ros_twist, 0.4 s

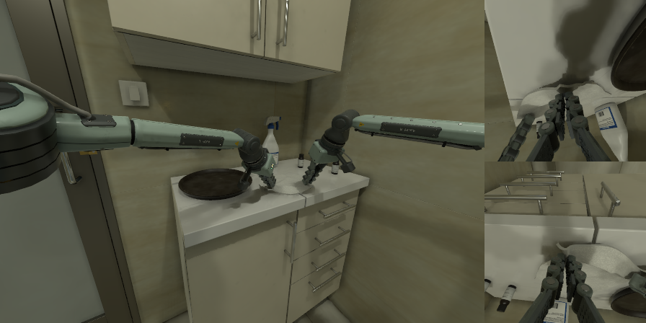R 536 -512 893, 47 -10 -88, 21 98 0, 4. L 585 -378 891, 37 -63 -69, 87 50 0, 3. Camera 151 -43 1117, 86 -44 -27, -46 -89 0

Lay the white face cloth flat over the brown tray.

right_twist: {linear: {x: 0.042, y: 0.003, z: 0.166}, angular: {x: -0.06, y: -0.28, z: 0.08}}
right_gripper: {position: 0.006}
left_twist: {linear: {x: 0.036, y: 0.009, z: 0.163}, angular: {x: -0.18, y: -0.10, z: 0.10}}
left_gripper: {position: 0.005}
